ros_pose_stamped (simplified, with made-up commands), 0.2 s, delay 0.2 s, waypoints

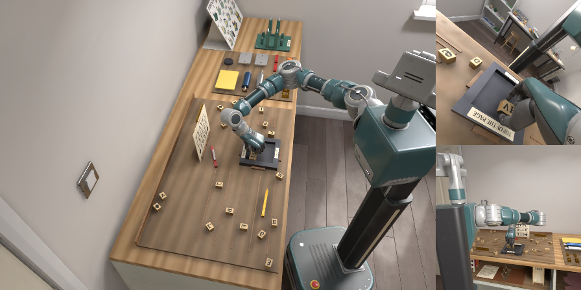R 395 -294 900, 1 1 -100, -94 34 -1, 21, tips 15 22 124, 15 72 125, 6 43 74, -10 41 64, -22 40 58. Base. Camera 669 630 2030, -8 -65 -75, -99 15 -2
pose: {position: {x: 0.3946, y: -0.2938, z: 0.8995}, orientation: {x: -0.574, y: 0.819, z: 0.002, w: 0.007}}
gripper: {position: 0.0207}
thumb: {thumb_x: 0.0151, thumb_y: 0.0218, thumb_z: 0.1245}
index: {index_x: 0.0150, index_y: 0.0719, index_z: 0.1251}
middle: {middle_x: 0.0062, middle_y: 0.0431, middle_z: 0.0737}
ring: {ring_x: -0.0096, ring_y: 0.0412, ring_z: 0.0636}
little: {little_x: -0.0218, little_y: 0.0402, little_z: 0.0582}
base: {forward: 0.0000, left: 0.0000, turn_left: 0.000}

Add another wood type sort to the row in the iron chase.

pose: {position: {x: 0.3992, y: -0.2912, z: 0.9202}, orientation: {x: -0.572, y: 0.820, z: 0.005, w: 0.003}}
gripper: {position: 0.0205}
thumb: {thumb_x: 0.0152, thumb_y: 0.0213, thumb_z: 0.1245}
index: {index_x: 0.0149, index_y: 0.0716, index_z: 0.1250}
middle: {middle_x: 0.0061, middle_y: 0.0433, middle_z: 0.0740}
ring: {ring_x: -0.0096, ring_y: 0.0401, ring_z: 0.0657}
little: {little_x: -0.0218, little_y: 0.0394, little_z: 0.0587}
base: {forward: -0.0001, left: -0.0007, turn_left: -0.001}
